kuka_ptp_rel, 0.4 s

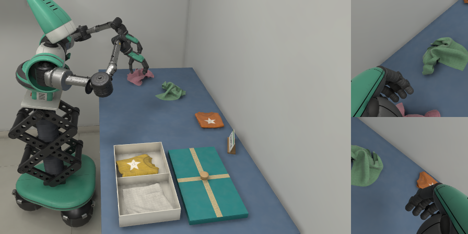R joints 97 30 -66 107 58 -100 67, 525 -37 254, 0 1 -100, 100 0 0, 52, tips 15 14 124, 21 80 125, 4 80 125, -13 81 121, -28 83 109. L joints 91 67 -59 115 70 -86 44, 523 262 250, 0 0 -100, -100 0 0, 52, tips 15 -13 124, 21 -80 125, 4 -81 126, -12 -81 122, -27 -83 109. Torso joints 209. Base. Camera 363 -1727 990, 20 83 -52, 98 -19 7

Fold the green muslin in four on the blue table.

R: PTP_REL {A1 -0.01, A2 0.09, A3 0.04, A4 0.11, A5 0.03, A6 -0.01, A7 0.02}
R: GRIP(51.7)
L: PTP_REL {A1 0.03, A2 -0.02, A3 0.01, A4 0.07, A5 -0.01, A6 -0.07, A7 0.07}
SET_base({forward 4.1, left 61.6, turn_left -0.01})
